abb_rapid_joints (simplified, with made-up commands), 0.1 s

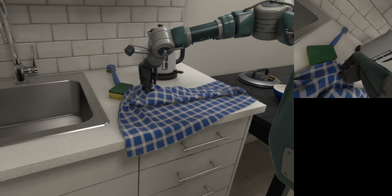R joints 101 11 -110 81 -115 66 -96, 648 68 34, 0 0 -100, 100 -9 0, 0, tips 14 36 125, 21 49 125, 4 49 125, -13 47 121, -28 49 110. Torso joints 661. Camera -32 380 354, 81 -39 -44, -41 -91 3
MoveAbsJ [100.9,11.1,-109.6,80.6,-115.0,66.4,-95.9], v10, fine, tool0;
g_MoveTo 0.0;
Set_thumb [14.3,35.8,124.5];
Set_index [20.8,49.3,125.3];
Set_middle [3.7,49.4,124.8];
Set_ring [-12.6,47.0,121.1];
Set_little [-27.9,48.8,109.5];
Set_torso [661.2];

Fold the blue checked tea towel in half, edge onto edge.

MoveAbsJ [103.9,11.3,-107.8,83.4,-112.2,69.3,-96.4], v200, fine, tool0;
Set_thumb [16.6,55.1,117.7];
Set_index [19.9,39.5,120.7];
Set_middle [4.1,45.7,123.1];
Set_ring [-12.6,47.8,121.1];
Set_little [-27.8,49.6,109.5];
